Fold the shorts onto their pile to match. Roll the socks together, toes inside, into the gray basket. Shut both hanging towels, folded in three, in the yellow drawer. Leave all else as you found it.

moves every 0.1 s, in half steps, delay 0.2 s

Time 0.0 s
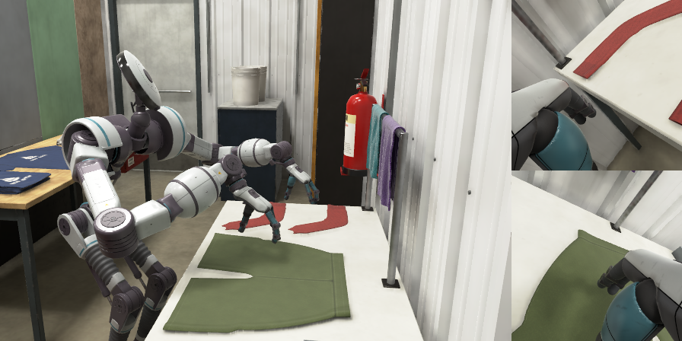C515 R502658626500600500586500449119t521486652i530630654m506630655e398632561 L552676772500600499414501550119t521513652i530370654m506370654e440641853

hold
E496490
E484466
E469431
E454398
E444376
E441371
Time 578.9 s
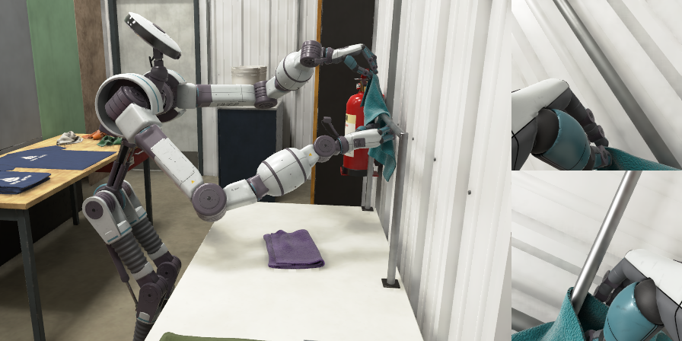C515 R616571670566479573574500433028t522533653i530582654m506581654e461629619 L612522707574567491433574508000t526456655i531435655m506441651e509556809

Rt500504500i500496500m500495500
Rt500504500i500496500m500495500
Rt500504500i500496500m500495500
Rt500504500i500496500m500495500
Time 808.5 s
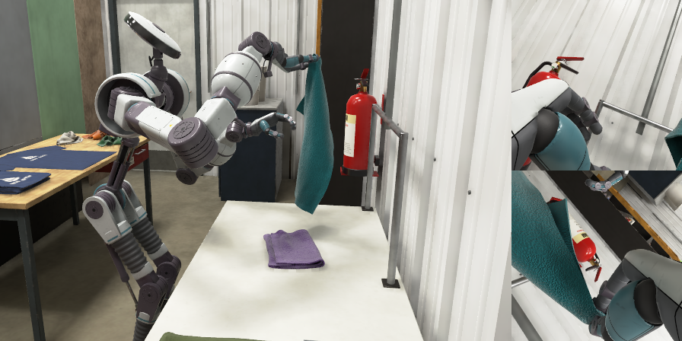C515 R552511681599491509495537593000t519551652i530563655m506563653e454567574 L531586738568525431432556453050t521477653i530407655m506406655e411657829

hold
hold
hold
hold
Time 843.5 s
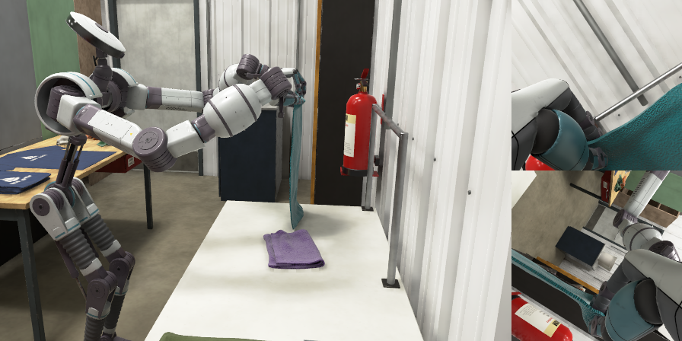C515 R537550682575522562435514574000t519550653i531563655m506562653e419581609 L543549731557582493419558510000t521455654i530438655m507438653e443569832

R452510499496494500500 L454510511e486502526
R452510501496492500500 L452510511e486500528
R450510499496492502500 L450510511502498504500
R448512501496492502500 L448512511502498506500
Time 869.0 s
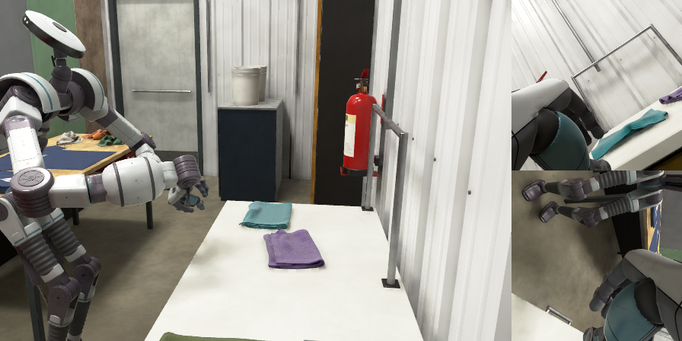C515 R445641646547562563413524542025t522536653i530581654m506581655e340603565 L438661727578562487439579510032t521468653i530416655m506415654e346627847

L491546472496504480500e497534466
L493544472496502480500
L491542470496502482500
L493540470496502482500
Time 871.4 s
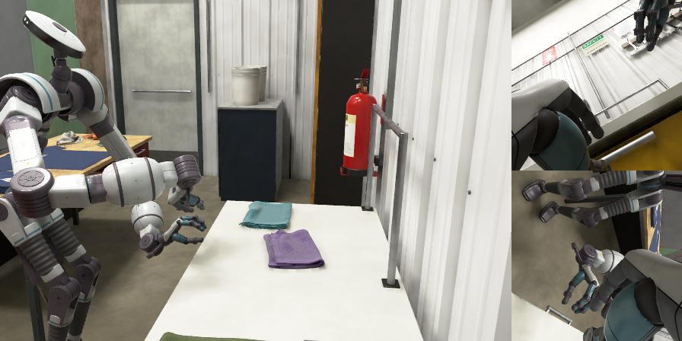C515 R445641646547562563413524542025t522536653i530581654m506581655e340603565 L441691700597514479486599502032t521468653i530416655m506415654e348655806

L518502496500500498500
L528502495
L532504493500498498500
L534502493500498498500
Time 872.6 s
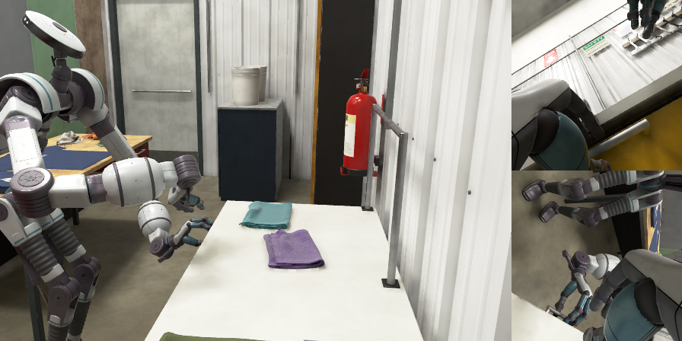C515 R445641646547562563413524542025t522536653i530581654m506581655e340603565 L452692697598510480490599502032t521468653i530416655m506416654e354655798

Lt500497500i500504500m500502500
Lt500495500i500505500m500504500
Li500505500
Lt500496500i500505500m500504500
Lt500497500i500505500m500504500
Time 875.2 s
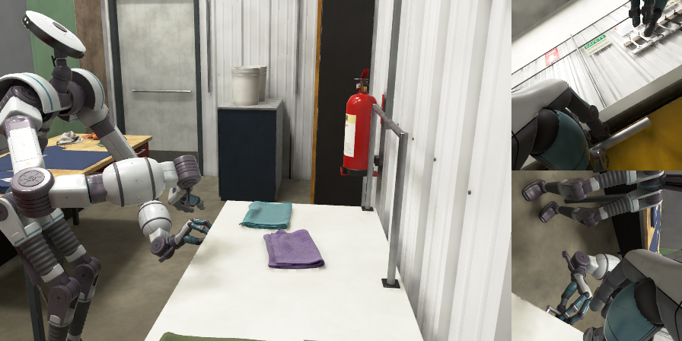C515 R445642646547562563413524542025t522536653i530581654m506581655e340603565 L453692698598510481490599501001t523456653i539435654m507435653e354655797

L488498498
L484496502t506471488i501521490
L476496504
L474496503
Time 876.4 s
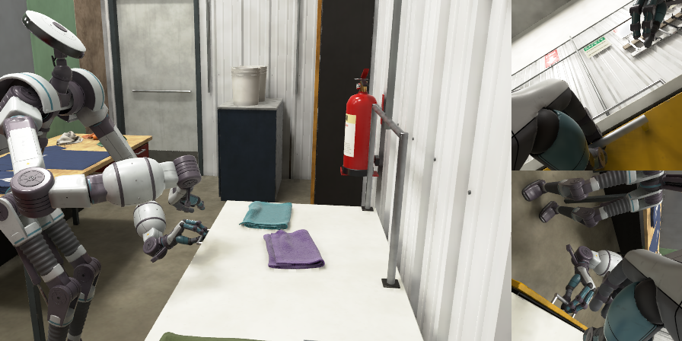C515 R445642646547562563413524542025t522536653i530581654m506581655e340603565 L444692698598511481490599502000t522452651i528436653m507438652e350656801

L462496503
L460496503
L462494503t503473488m500504497
L462494503
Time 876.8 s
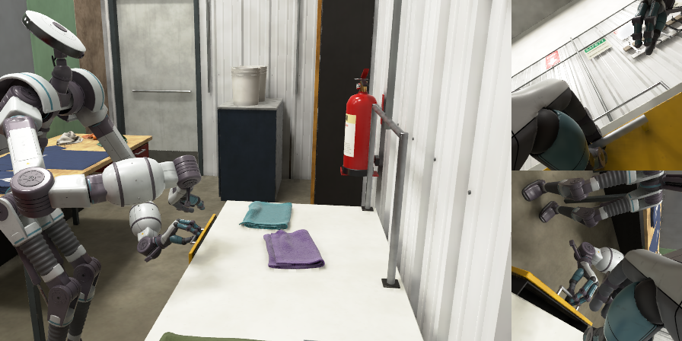C515 R445642646547562563413524542025t522536653i530581654m506581655e340603565 L437692699598511481490599502000t522452651i528436653m507438652e347657804

L464496503
L466496503
L468494503
L470494503
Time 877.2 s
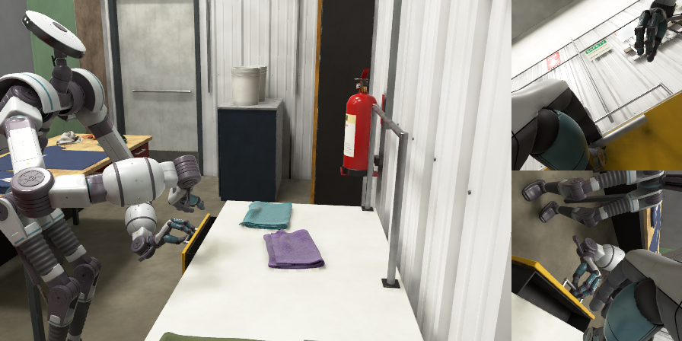C515 R445642646547562563413524542025t522536653i530581654m506581655e340603565 L431692700598511481489599502000t522452651i528436653m507438652e343657806

L474494501
L478494502
L480494502
L484494502
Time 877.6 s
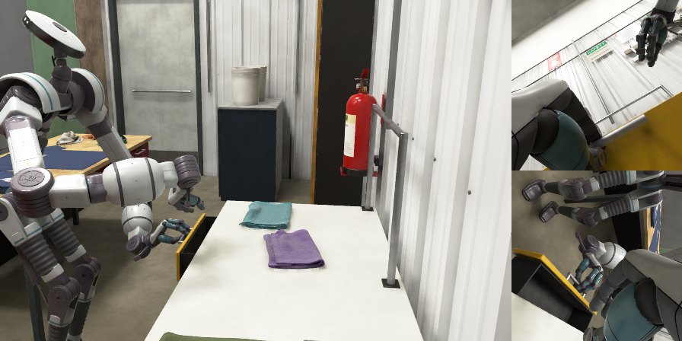C515 R445642646547562563413524542025t522536653i530581654m506581655e340603565 L426693701598511481490599502000t522452651i528436653m507438652e341657808

hold
L494494500m500503499
hold
hold
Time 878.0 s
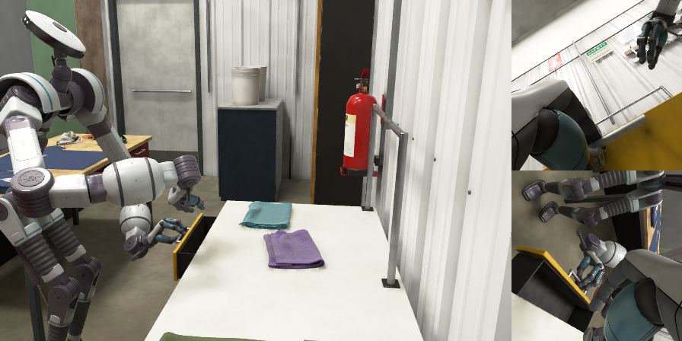C515 R445642646547562563413524542025t522536653i530581654m506581655e340603565 L423693701598511481490599502000t522452651i528436653m507438652e340658809

L494494500
L490494500
L486494502e502498506
L484494502
L482494502t502474489i501520491
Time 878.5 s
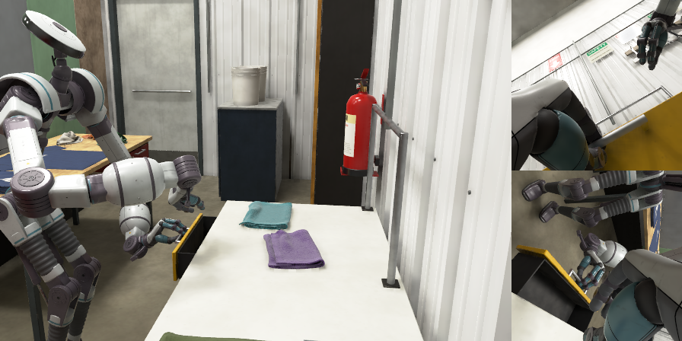C515 R445642646547562563413524542025t522536653i530581654m506581655e340603565 L422693701598511481490599502000t522452651i528436653m506438652e339658809

L480494502
L476494502
L474494501
L470494503
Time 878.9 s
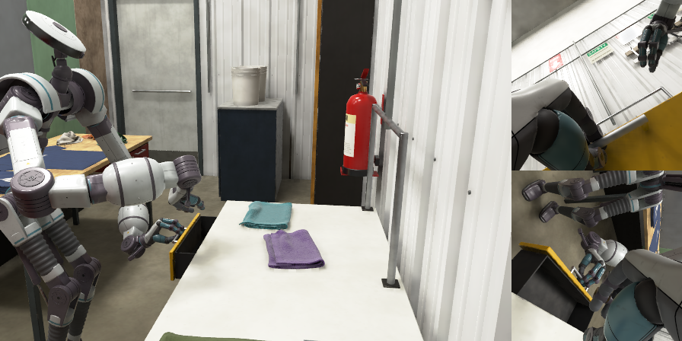C515 R445642646547562563413524542025t522536653i530581654m506581655e340603565 L419692702598511481490599502000t522452651i529436653m506438652e339658810

L468494503
L466494503
L468494503
L466496503
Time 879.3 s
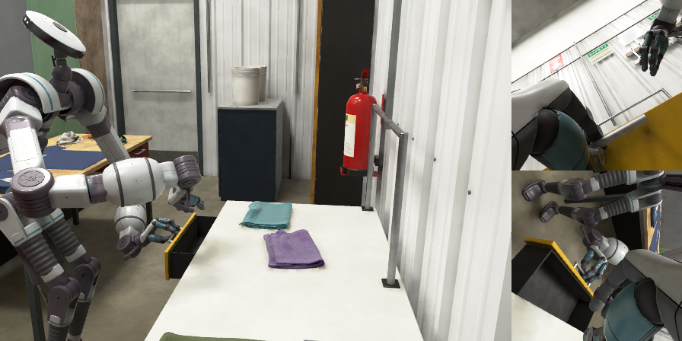C515 R445642646547562563413524542025t522536653i530581654m506581655e340603565 L414693702598511481489599502000t522452651i529436653m506438652e336658811

L466496503
L464494503
L464494503
L466496503
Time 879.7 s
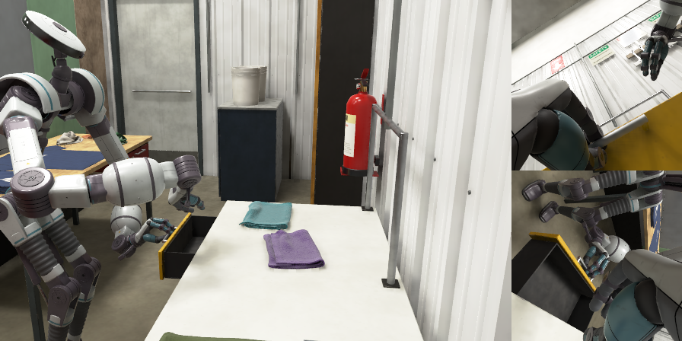C515 R445642646547562563413524542025t522536653i530581654m506581655e340603565 L408693703598511481490599502000t522452651i529436654m506438652e333658813

L468496503
L468496503
L468496503
L470494503
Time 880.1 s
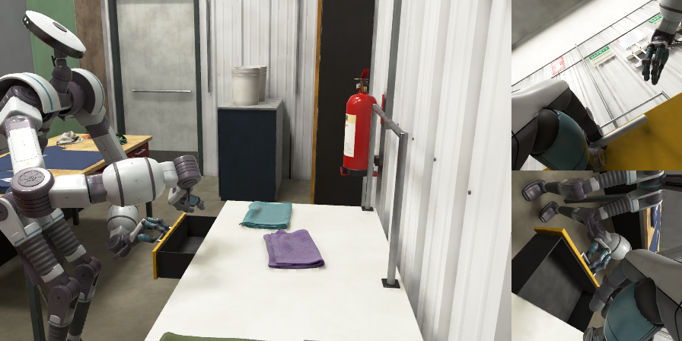C515 R445642646547562563413524542025t522536653i530581654m506581655e340603565 L402693704598511481490599502000t522452651i529436654m506438652e330658814

L472494501t501472488i499521490e494498508
L474496501e496498506
L476496502
L478496502i498520491m500503499
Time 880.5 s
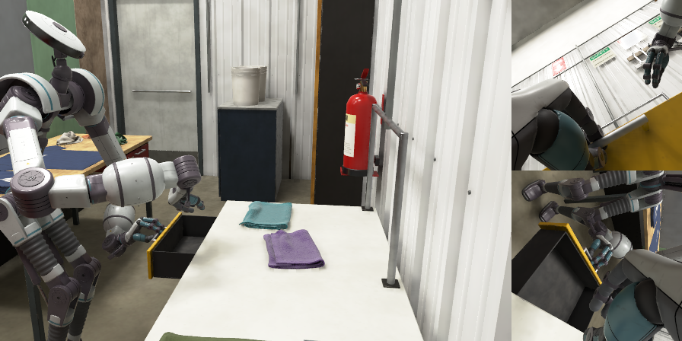C515 R445642646547562563413524542025t522536653i530581654m506581655e340603565 L397693704598511481490599502000t522452651i530437654m506439652e328658815

L482496502
L486494500
L488494500
hold
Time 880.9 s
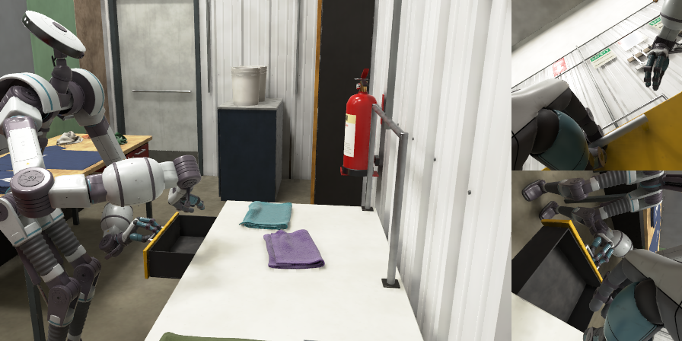C515 R445642646547562563413524542025t522536653i530581654m506581655e340603565 L394693705598510481490599502000t522452651i530436654m506439652e327658816

hold
hold
L492496500
L486496502
L482494502
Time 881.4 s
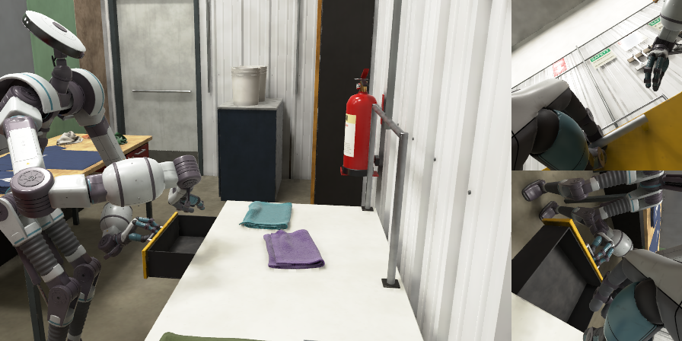C515 R445642646547562563413524542025t522536653i530581654m506581655e340603565 L393693705598510481490599502000t521452651i530437654m506439652e326658816

L480494502
L480494502
L480496502
L480496502
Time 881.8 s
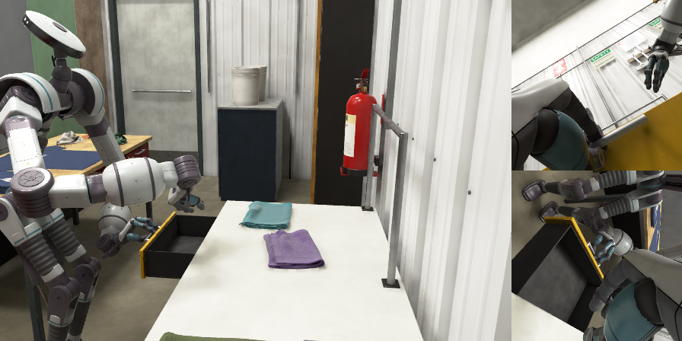C515 R445642646547562563413524542025t522536653i530581654m506581655e340603565 L390693705598510481490599502000t521452651i530437654m506439652e325659817

L480494502
L480494502
L482496502
hold
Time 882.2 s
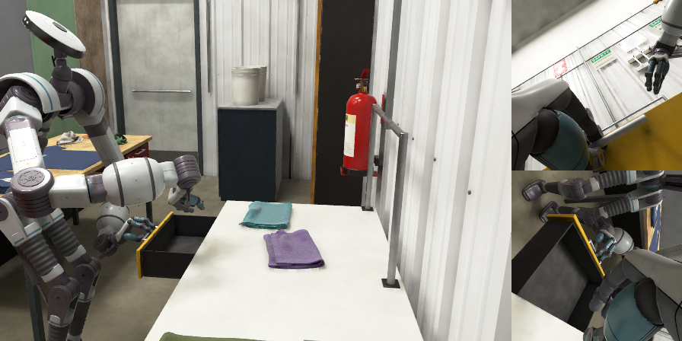C515 R445642646547562563413524542025t522536653i530581654m506581655e340603565 L387693706598510481490599502000t521452651i530437654m506439652e324659817

Li499521490m500502499
L496494500
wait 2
L492496500
L488496502
L484494502
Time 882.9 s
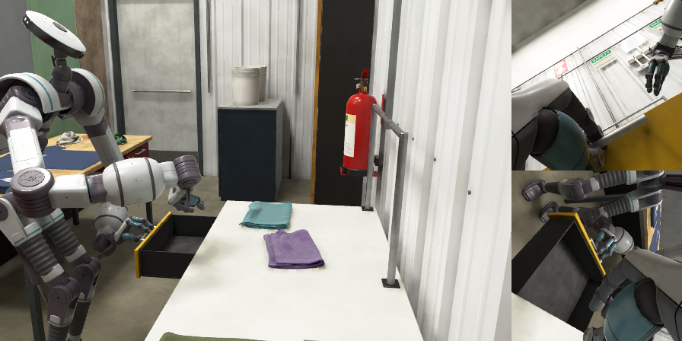C515 R445642646547562563413524542025t522536653i530581654m506581655e340603565 L386693706598510481490599502000t521452651i530437654m506439652e323659818

L482494502
L482496502
L482496502
L482494502
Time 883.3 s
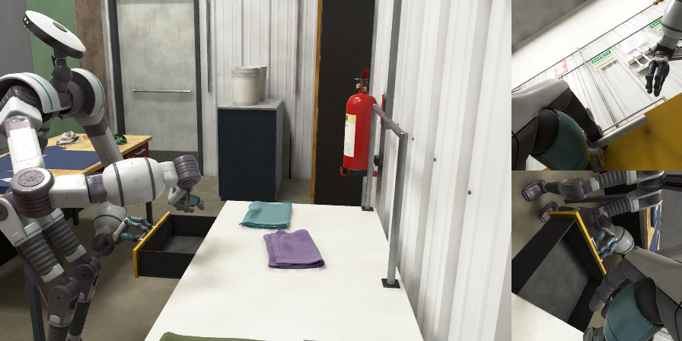C515 R445642646547562563413524542025t522536653i530581654m506581655e340603565 L384693706598510481490599502000t521452651i530437654m506439652e322659818

L482494502
L484496502
L486496502
L488494502m500501499
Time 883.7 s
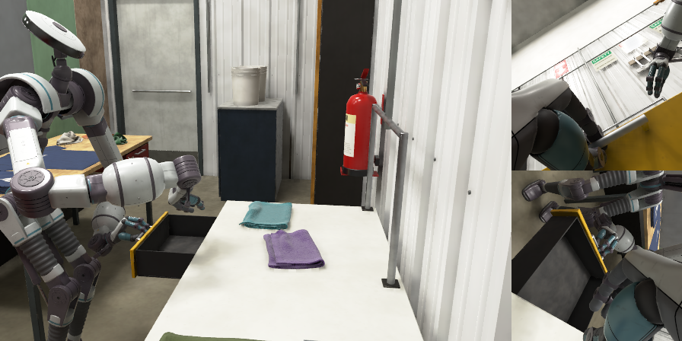C515 R445642646547562563413524542025t522536653i530581654m506581655e340603565 L381693706598510481490599502000t521452651i530437654m506439652e320659818

hold
hold
hold
L496496500
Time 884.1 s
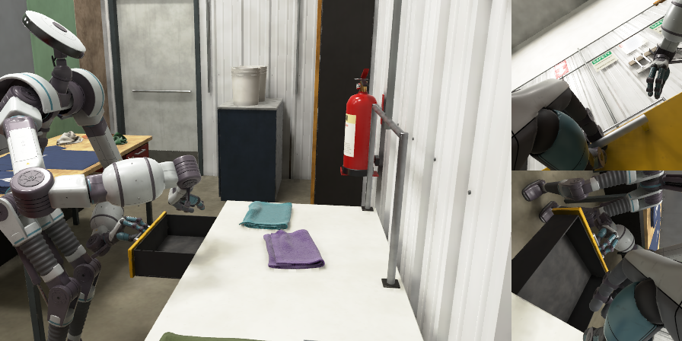C515 R445642646547562563413524542025t522536653i530581654m506581655e340603565 L379693707598510481490599502000t521452651i530437654m506439652e319659819

L492496500
L488494502
L486494502
L486494502
L486494502
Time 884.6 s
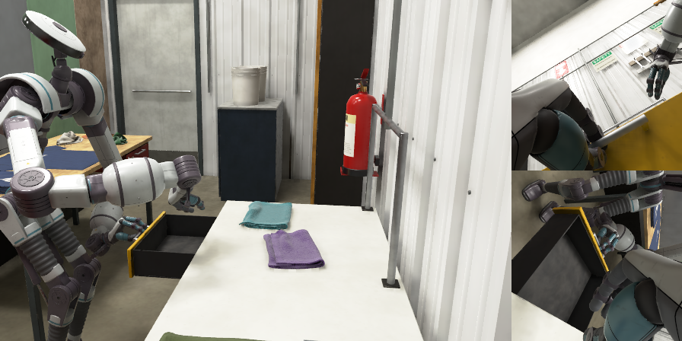C515 R445642646547562563413524542025t522536653i530581654m506581655e340603565 L378693707598510481490599502000t521452651i530437654m506439652e319659819

L484494502
L484494502
L486494502
L488494502i499521489m500501500
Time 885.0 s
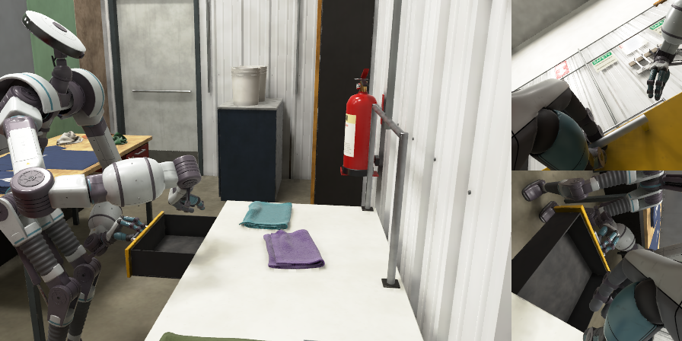C515 R445642646547562563413524542025t522536653i530581654m506581655e340603565 L376693707598510481490599502000t521452651i530437654m506439652e318659819

hold
hold
hold
hold
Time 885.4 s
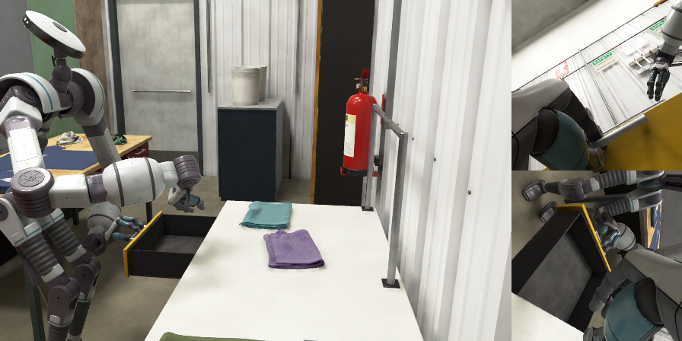C515 R445642646547562563413524542025t522536653i530581654m506581655e340603565 L375693707598510481490599502000t521452651i529437653m506439652e317659819

R500498502
R506496504504502498500
R514492510508504496500
R522488514512506494500e504500502
R530480519516508492500e508496502
R538476519518510492500e508498504
R544472523522512490500e510502506
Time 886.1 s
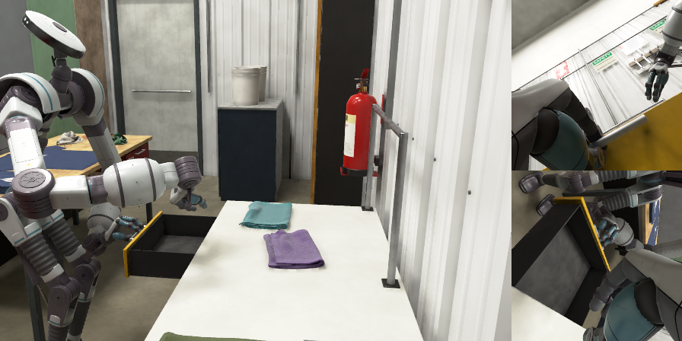C515 R448640648550558565414524545025t522536653i530581654m506581655e340604566 L375693707598510481490599502000t521452651i529437653m506439652e317659819

R554466523526516489500e510502508
R564460519528520487500e510502508
R574454516530524485500e512504510
R582452510532528483500e514506510
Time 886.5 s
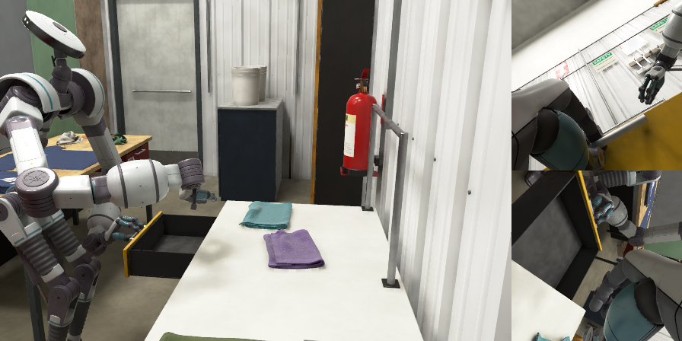C515 R457634652559544568420521555025t522536653i530581654m506581655e342603567 L375693707598510481490599502000t521452651i529437653m506439652e317659819

R592448502534532483500e514504510
R598446488534536483500e516504512
R605448476534542485500e516504512
R609450462532546487500e516506514
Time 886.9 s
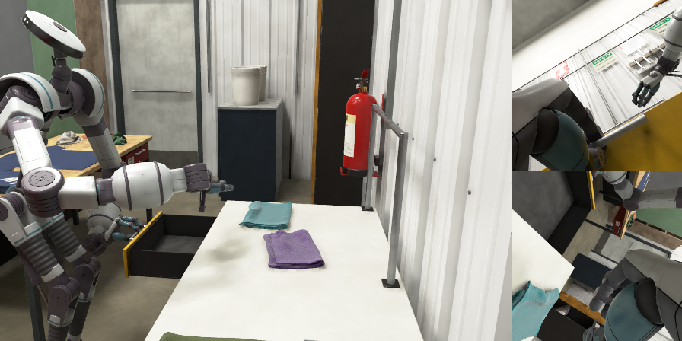C515 R474624654574523563433515573025t522536653i530581654m506581655e346604569 L375693707598510481490599502000t521452651i529437653m506439652e317659819

R613456448530552489500e518506514
R613464432528554491500e518506516
R608474422526558493500e518506518
R602482416522558496500e518506518
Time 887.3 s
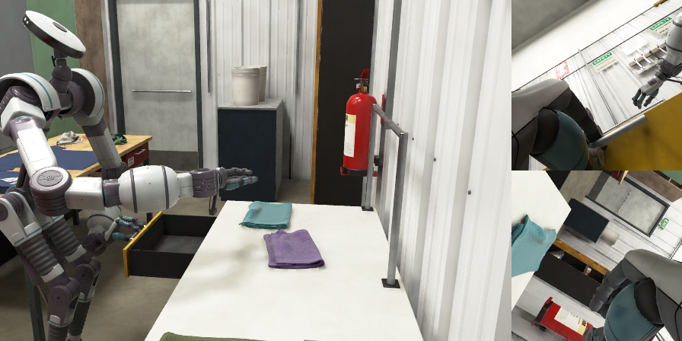C515 R497613646591505541459501591025t522536653i530581654m506581655e350604572 L375693707598510481490599502000t521452651i529437653m506439652e317659819

R592488418516558500500e520506520
R580498426512558504500e522506520 Lt501472488i499520490m500505497
R567498435508556506500e522504522
R553504449502552508500e524506524 L496496500
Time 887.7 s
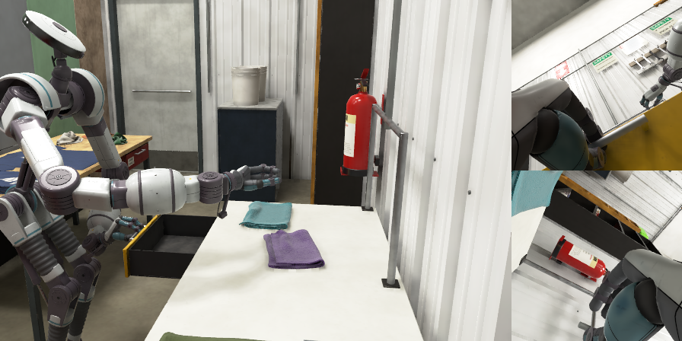C515 R519609629600499504496487599025t522536653i530581654m506581655e355605576 L375693707598510481490599502000t521452651i529437653m506439652e317659819

R541504465498548510500 Li497518491m501503498
R530502477496544514500
R520502486496540518500e525502525 Li496517492
R512504486498538522500e525500525 Li495516493m500503498
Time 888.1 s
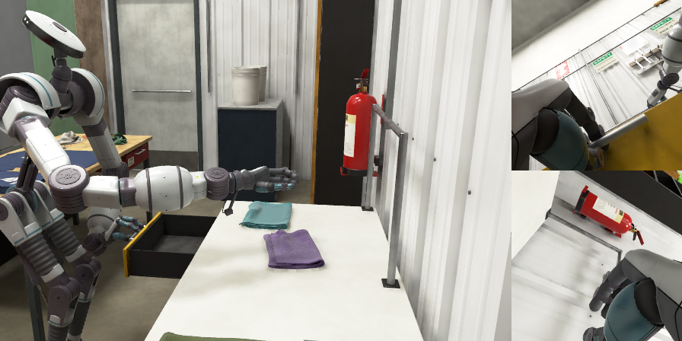C515 R530610616595505469531486594025t522536653i530581654m506580655e360605581 L375693707598510481490599502000t521451651i532438653m506441651e317659819

R502520486503536528500e523500524 Li494514494
R495532474515536534500e522494520 Li495516493
R487550464529534541500e520490514 Li500521490m501504498
R479564458543534543500e516488508
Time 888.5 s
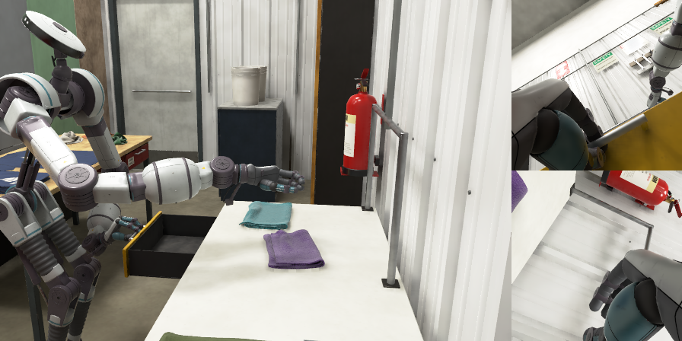C515 R533613612582518446556493583025t522536653i530581654m506580655e365605586 L375693707598510481490599501000t519451651i528438653m506441651e317659819

R473568455551532541500e512484502
R471564461555530537500e508484498
R469556465553528531500e506484496 Li499519491
R469548473553526529500e504486496
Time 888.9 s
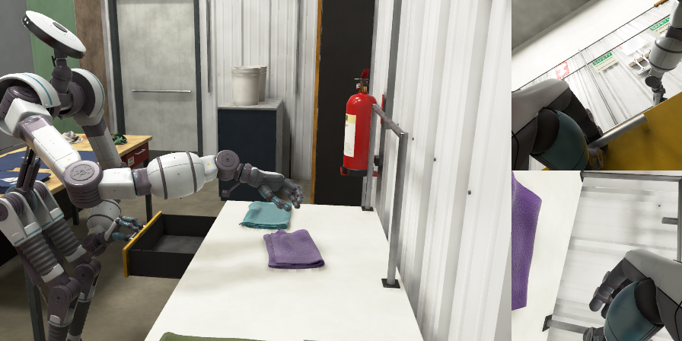C515 R528627604559554439575492566025t522536653i530581654m506580655e368603588 L375693707598510481490599502000t520451651i530439653m507441651e317659819

R470538479551526527500e504484494
R470532487547524525500e504486494 Lt503472488i500520490
R472528491544522523500e502488496
R474516495540520519500e502486496
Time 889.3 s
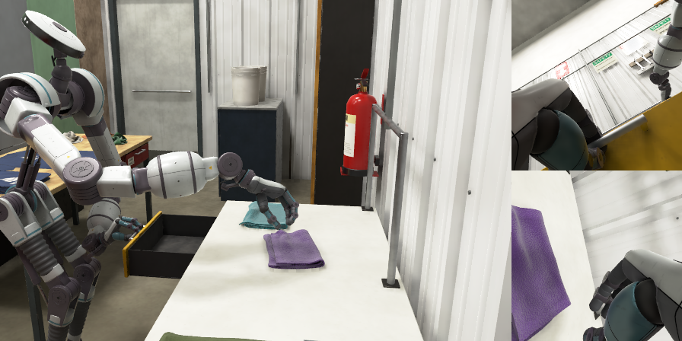C515 R521638599534583456588488546025t522536653i530581654m506580655e369600587 L374693707598510481490599502000t519451651i528439653m507441651e317659819

R476514498536518519500e502488496
R478512500532514517500e502492496
R482508502530512515500e502494498
R484502504526510513500e502492498
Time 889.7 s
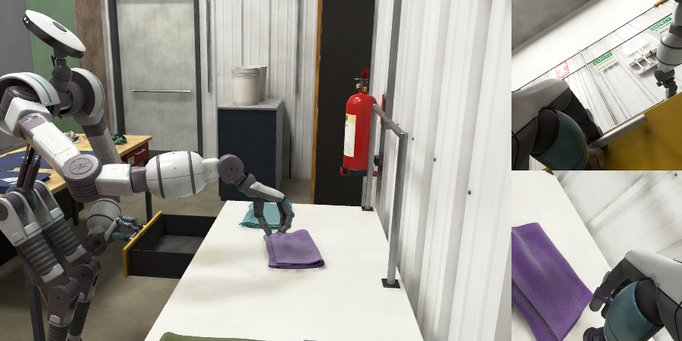C515 R515644599516596478595491530025t522536653i530581654m506580655e369598586 L375693707598510481490599502000t520451651i530439653m507441651e317659819

R486502504520510510500e502494498
R490502502514508508500e500496498
R492500502510504506500e502496500
R494498502508502504500
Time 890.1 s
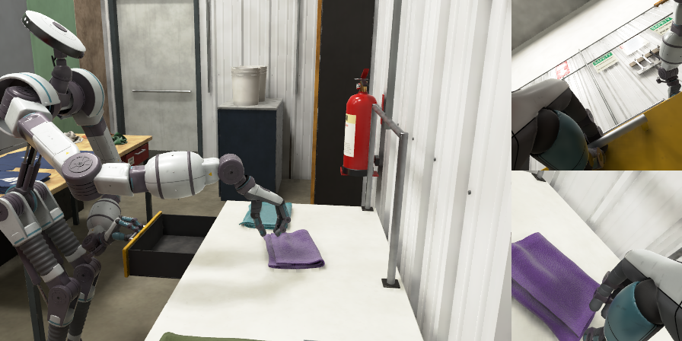C515 R511645600506600495598495521025t522536653i530581654m506580655e369596585 L375693707598510481490599501000t520451651i530439653m507441651e317659819

hold
hold
hold
Lt504472488
